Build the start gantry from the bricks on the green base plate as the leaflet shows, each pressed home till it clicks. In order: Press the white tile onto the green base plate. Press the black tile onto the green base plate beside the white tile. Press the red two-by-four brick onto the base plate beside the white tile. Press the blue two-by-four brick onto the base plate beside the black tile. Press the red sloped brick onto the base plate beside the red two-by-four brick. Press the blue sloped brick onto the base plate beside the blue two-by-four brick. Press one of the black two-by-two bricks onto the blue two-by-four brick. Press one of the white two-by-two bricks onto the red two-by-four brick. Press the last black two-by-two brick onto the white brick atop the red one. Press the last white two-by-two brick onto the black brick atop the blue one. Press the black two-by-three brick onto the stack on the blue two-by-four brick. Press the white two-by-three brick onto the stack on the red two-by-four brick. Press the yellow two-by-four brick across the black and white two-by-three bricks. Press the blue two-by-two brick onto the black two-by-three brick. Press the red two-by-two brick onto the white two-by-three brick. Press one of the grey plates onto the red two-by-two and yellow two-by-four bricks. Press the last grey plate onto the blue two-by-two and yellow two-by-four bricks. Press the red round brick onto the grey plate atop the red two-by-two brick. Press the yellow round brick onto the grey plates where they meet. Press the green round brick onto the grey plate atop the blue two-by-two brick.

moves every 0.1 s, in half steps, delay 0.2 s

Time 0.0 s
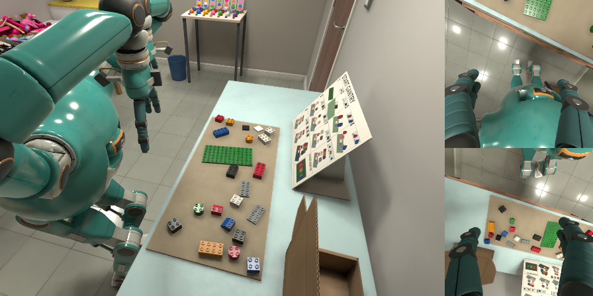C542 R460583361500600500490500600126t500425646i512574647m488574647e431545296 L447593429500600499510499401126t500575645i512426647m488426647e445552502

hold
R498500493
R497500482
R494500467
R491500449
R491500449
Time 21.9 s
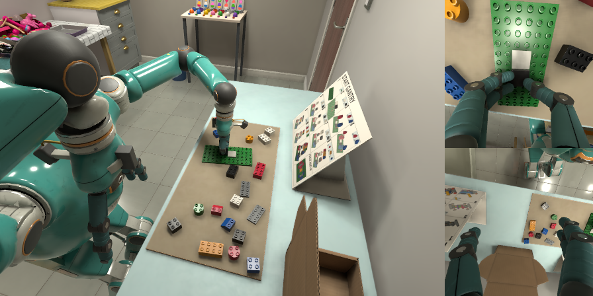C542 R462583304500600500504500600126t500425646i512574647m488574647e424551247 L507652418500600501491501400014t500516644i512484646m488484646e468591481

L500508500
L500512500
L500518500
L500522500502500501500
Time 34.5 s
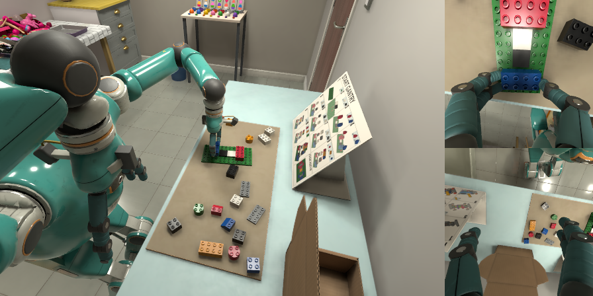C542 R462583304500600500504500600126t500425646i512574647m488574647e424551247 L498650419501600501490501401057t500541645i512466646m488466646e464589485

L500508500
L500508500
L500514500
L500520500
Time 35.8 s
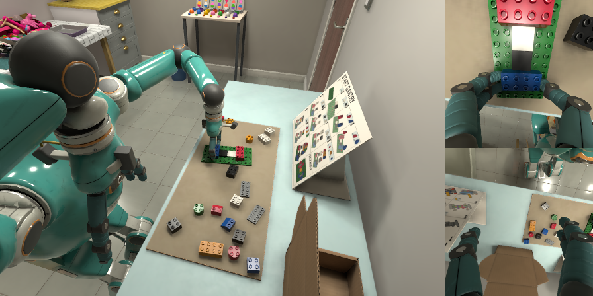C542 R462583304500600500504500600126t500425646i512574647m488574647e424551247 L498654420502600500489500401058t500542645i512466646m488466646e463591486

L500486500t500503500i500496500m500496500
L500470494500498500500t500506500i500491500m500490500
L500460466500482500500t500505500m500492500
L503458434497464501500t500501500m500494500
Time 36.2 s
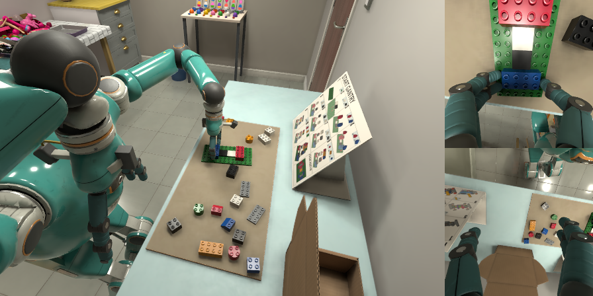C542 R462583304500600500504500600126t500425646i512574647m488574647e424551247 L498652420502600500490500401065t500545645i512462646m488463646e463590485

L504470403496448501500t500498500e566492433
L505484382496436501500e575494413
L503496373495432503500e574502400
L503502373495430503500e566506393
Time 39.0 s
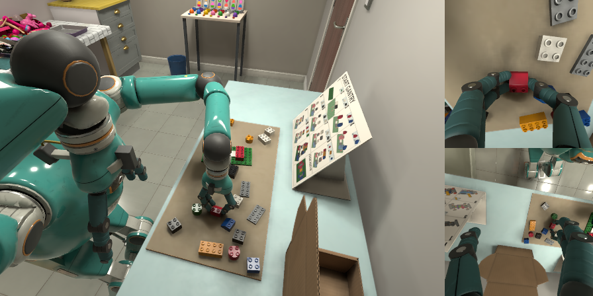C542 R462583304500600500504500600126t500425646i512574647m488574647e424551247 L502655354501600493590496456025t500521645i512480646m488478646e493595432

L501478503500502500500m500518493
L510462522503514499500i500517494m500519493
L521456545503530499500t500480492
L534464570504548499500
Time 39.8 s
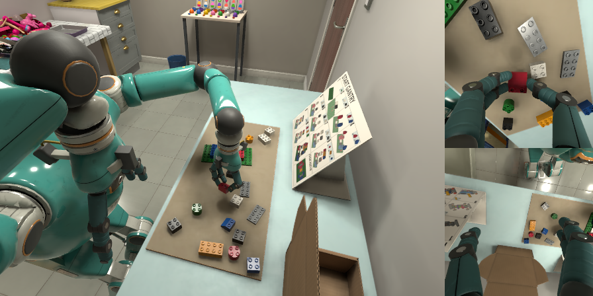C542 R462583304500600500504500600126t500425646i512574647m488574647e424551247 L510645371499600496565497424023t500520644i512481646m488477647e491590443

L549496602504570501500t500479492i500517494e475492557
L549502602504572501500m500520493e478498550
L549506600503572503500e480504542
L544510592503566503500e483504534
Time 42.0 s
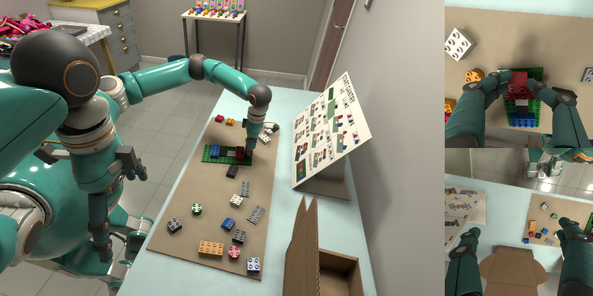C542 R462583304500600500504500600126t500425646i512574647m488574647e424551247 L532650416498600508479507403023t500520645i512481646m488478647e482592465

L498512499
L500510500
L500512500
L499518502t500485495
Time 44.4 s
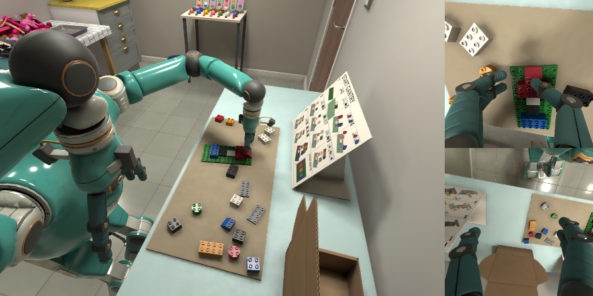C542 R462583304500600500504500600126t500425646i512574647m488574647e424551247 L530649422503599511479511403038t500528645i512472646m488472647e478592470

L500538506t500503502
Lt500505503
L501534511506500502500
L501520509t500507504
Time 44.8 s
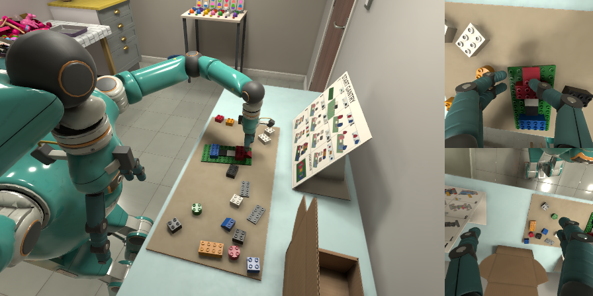C542 R462583304500600500504500600126t500425646i512574647m488574647e424551247 L530649422503600509479510403035t500525643i512472646m488472647e478592470

L501506509t500508504
L501500504t500508504
L499498502
L500498500
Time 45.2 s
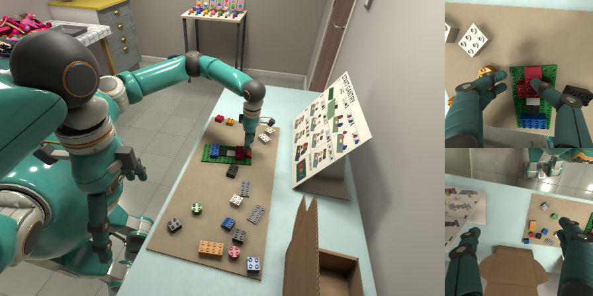C542 R462583304500600500504500600126t500425646i512574647m488574647e424551247 L531648423502599510479510403040t500529646i512472646m488472647e478592470

hold
Lt500501500
Lt500500499
Lt500503499i500497500m500497500
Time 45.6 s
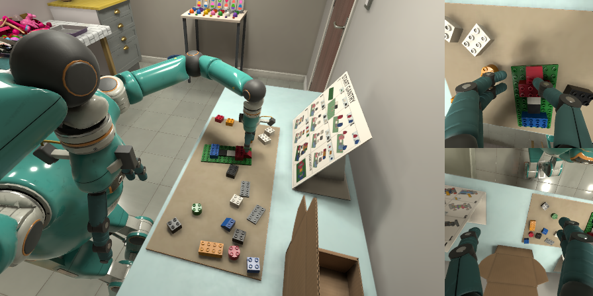C542 R462583304500600500504500600126t500425646i512574647m488574647e424551247 L531648423502599511479512403043t500533648i512472646m488472647e478592470

L501498498t500512498i500488500m500488500
L500490500t500514498
L500478500t500508499
L498470493t500501500
L490468465498502499500t500497500
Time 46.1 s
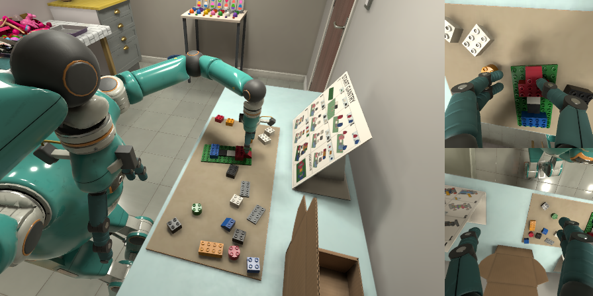C542 R462583304500600500504500600126t500425646i512574647m488574647e424551247 L531647423502599512479512403060t500541646i512464646m488464647e478591470

L482472433496504501500e518484470
L475482410494504500500
L470494398494506500500
L469502393494506500500
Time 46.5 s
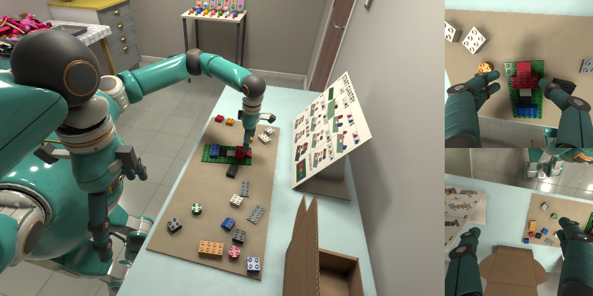C542 R462583305500600500504500600126t500425646i512574647m488574647e424551247 L529641416503599510478510403064t500542645i512461646m488461646e480588467

L469504393494506500500
L469508393494504500500
L469510395494504500500
L471512396492506499500
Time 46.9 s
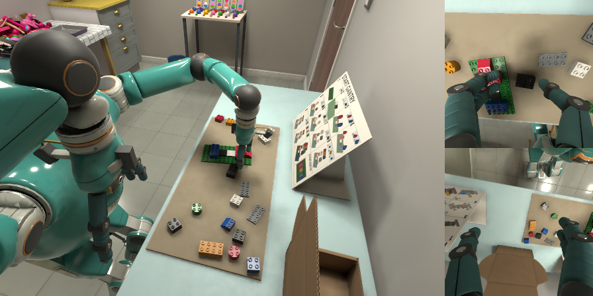C542 R462583305500600500504500600126t500425646i512574647m488574647e424551247 L522640393503600505473506404064t500542645i512461646m488460646e486589455

L471514394492506499500e518506430
L469518393494506500500e516506425
L469520395494506500500e512510424
L473522403494506500500
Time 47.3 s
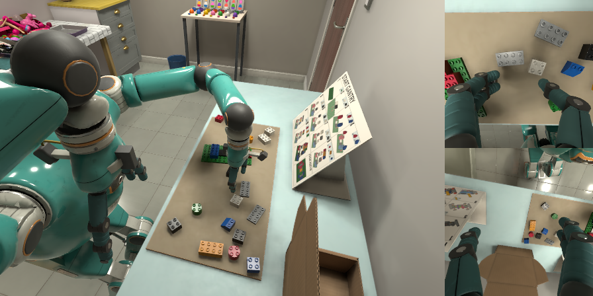C542 R462583305500600500504500600126t500425646i512574647m488574647e424551247 L516643370504600500470501405064t500542645i512461646m488460646e491591440

L475520408492504498500
L480522432494504498500
L488518460
L497510484
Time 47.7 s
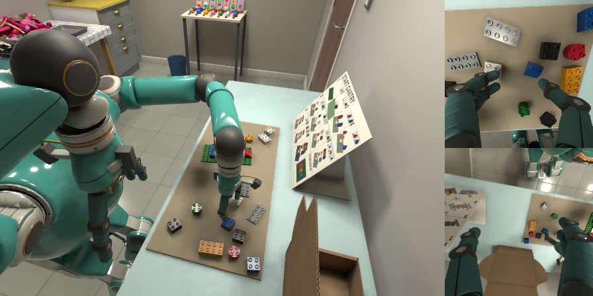C542 R462583304500600500504500600126t500425646i512574647m488574647e424551247 L510647348504600496466497406064t500542645i512461646m488460646e493593423

hold
L500500500
hold
L500502500t500496500i500504500m500504500
L503512499t500488500i500512500m500512500
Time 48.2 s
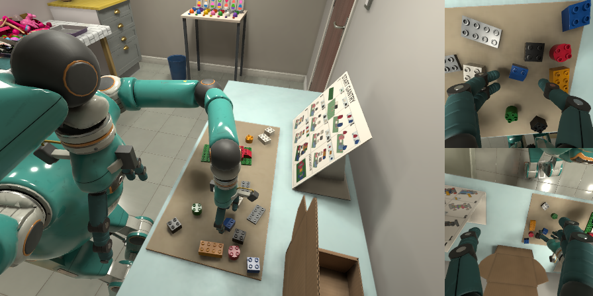C542 R462583304500600500504500600126t500425646i512574647m488574647e424551247 L509650342504600494465496406064t500542645i512461646m488460646e493595419

L503524497t500488500m500512500
L503526497500498500500t500488500i500512500m500512500
L503524499t500488500i500512500m500512500
Lt500488500i500512500m500512500
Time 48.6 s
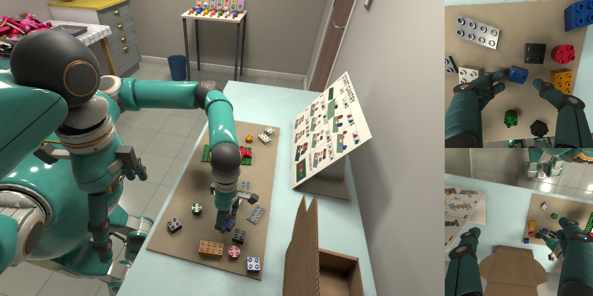C542 R462583304500600500504500600126t500425646i512574647m488574647e424551247 L509653342504600494465496406043t500531645i512470646m488470647e493596418

L500506500t500494500i500504500m500504500
L500500500t500494498i500504499m500505499
Lt500485494i500511496m500511496
Lt500477489i500518493m500517493
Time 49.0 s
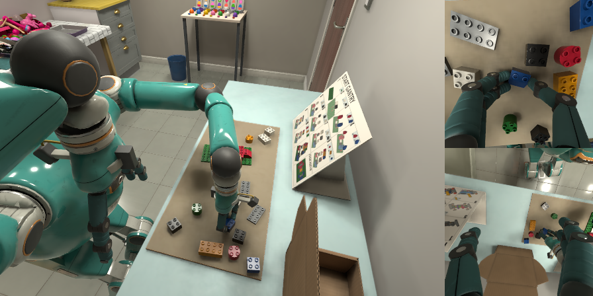C542 R462583305500600500504500600126t500425646i512574647m488574647e424551247 L509655342504600494466496406027t500523646i512478647m488479647e494598418

Lt500481492i500515494m500516494
L500498500t500487495i500512496m500513495
L500488500
L498472506
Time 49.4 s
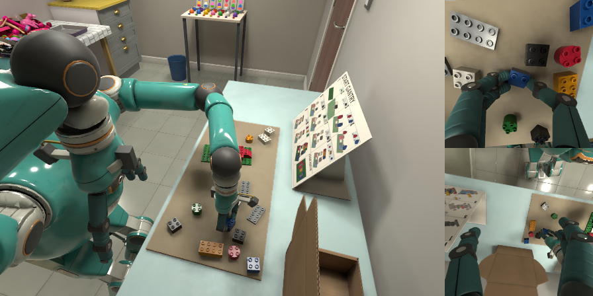C542 R462583304500600500504500600126t500425646i512574647m488574647e424551247 L509655342504600494466496406024t500520644i512479646m488479647e494598418

L493460529500496500500
L486458556502490501500
L482468580502484501500
L477480598504482501500
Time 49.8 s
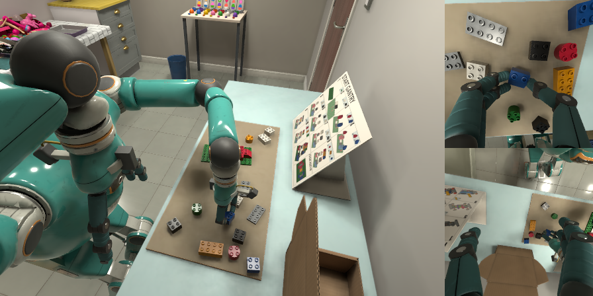C542 R462583304500600500504500600126t500425646i512574647m488574647e424551247 L508649346505600495468496405024t500520645i512479647m488479647e494595421

L475488603504480501500t500486495i500513495
L474490605504480501500t500484493i500515494m500515494
L474492605504480501500t500482492i500517493m500517493e471486596
L474496605504480501500t500481492i500518494m500518493e463484593
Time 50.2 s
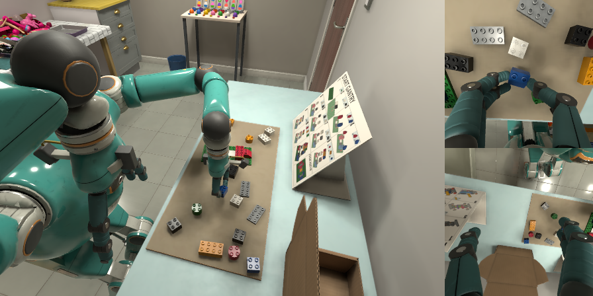C542 R462583304500600500504500600126t500425646i512574647m488574647e424551247 L503644367505600497481498402024t500520645i512479646m488479647e492592439

L475498603504480501500
L474500605504480501500t500483494i500515495m500516494
L475506603504482501500t500488496i500512496m500512495
L475506603504482501500
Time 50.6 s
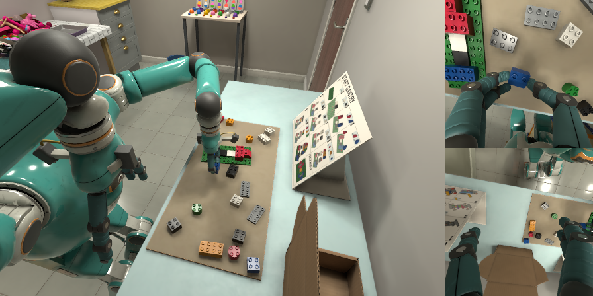C542 R462583304500600500504500600126t500425646i512574647m488574647e423550246 L497643390505600500496500400024t500520644i512479646m488479647e484589460

L477508598504482501500
L477510589503482499500
L483510564503488499500
L491508541502492501500
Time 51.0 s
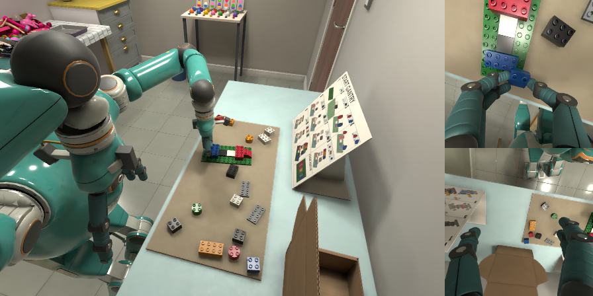C542 R462583305500600500504500600126t500425646i512574647m488574647e423550246 L492645411505600503510502401024t500521645i512479646m488479646e470588479

L496508518
L500506506
L500504500
hold
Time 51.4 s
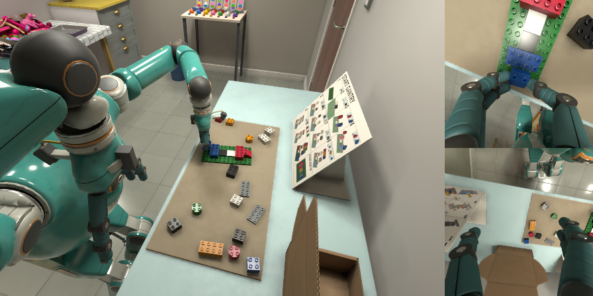C542 R462583304500600500504500600126t500425646i512574647m488574647e423550246 L490647419505600504515503401024t500521645i512479646m488479646e461587487

hold
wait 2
L497506501499498497500
L496512501497498495500
L497516501
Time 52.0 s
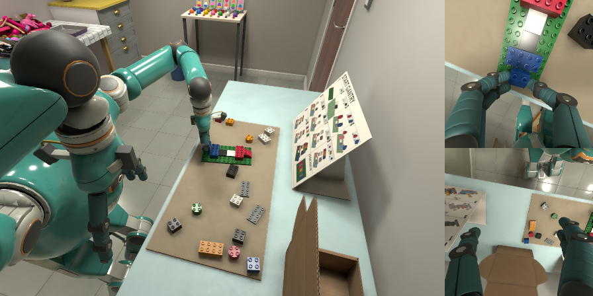C542 R462583304500600500504500600126t500425646i512574647m488574647e423550246 L490647419505600504515503401024t500521645i512479646m488479646e461587487

L502518501
L504518501
L502514501
L500510500
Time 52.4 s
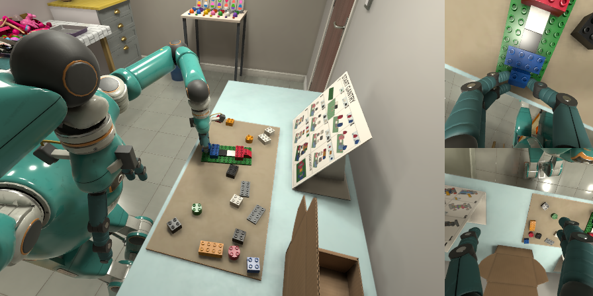C542 R462583305500600500504500600126t500425646i512574647m488574647e423550246 L490650419507600503516502401024t500521645i512479646m488479646e460588487

L500510500
L500514500
L500518500e501500498
L500522500t500486495i500513495m500514495
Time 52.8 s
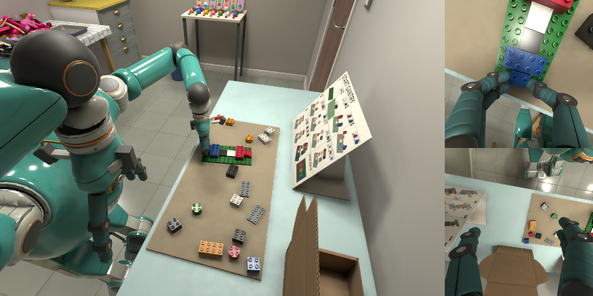C542 R462583304500600500504500600126t500425646i512574647m488574647e423550246 L490653420507600503516502401024t500521645i512479646m488479646e461589487

L499522502t500484494i500515494m500515495
L499522502t500481492m500516495
Lt500480492i500516495m500517495
hold
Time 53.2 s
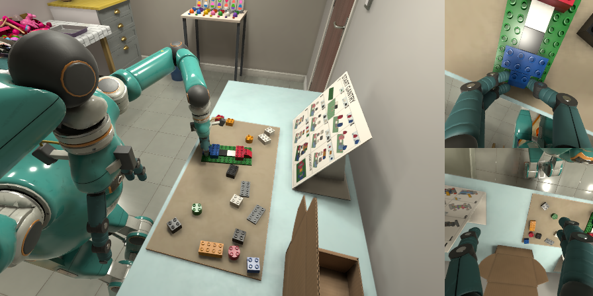C542 R462583304500600500504500600126t500425646i512574647m488574647e424551247 L490654419508600503516502401024t500520644i512479646m488478645e461589487

Lt500480492
L499520502t500485494i500513496m500513496
L499510502t500495498i500504499m500505499
L499502502t500501500i500499500m500499500
L499500502t500502500i500498500m500498500
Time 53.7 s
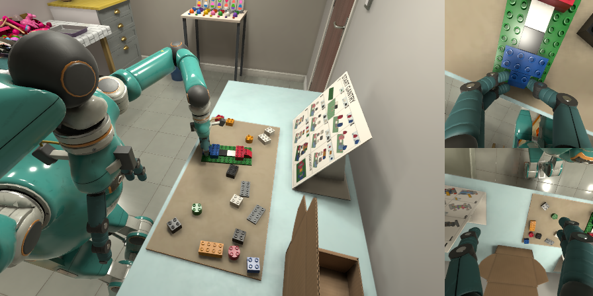C542 R462583304500600500504500600126t500425646i512574647m488574647e424551247 L490654419508600503516502401024t500520644i512479646m488478645e461589487

L499496502t500503500i500497500m500496500
L499484502t500504500i500496500m500495500
L499470496t500514501i500488500m500487501
L493460470499494502500t500517501i500484500m500485501
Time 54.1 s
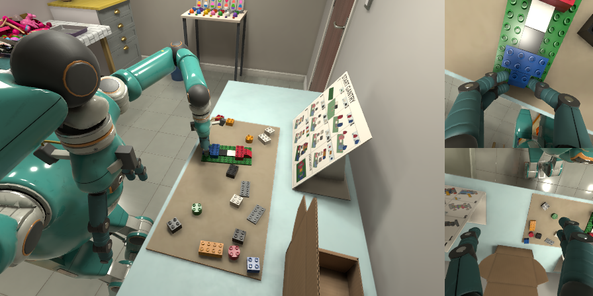C542 R462583304500600500504500600126t500425646i512574647m488574647e424551247 L490654420507600503516502401030t500523644i512476646m488476645e461589487

L485460443499488502500m500487501
L478470417497484501500t500508500i500492500
L473486401497482501500e574496421
L471494394499480504500
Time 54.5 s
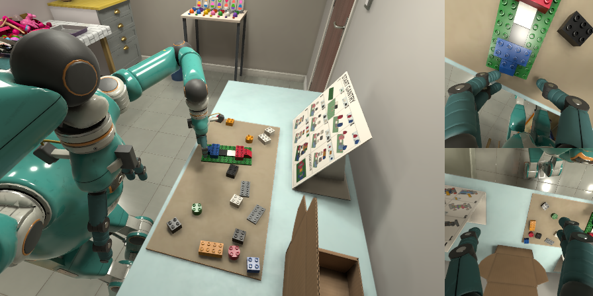C542 R462583305500600500504500600126t500425646i512574647m488574647e424551247 L488645411506600503522501402061t500539645i512461646m488461646e465587483

L473496395499480504500m500499500
L473498395499480502500
L471502394499480502500
L471504394497480503500
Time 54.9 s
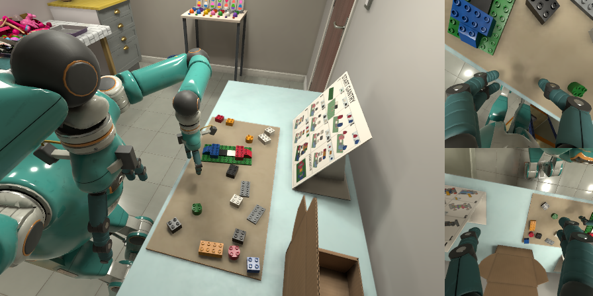C542 R462583304500600500504500600126t500425646i512574647m488574647e424551247 L482644388504600502536501407065t500542645i512460646m488460647e481587464

L471506394497478503500e531496392
L473510396497478501500
L471512394497480501500
L472514398499482504500
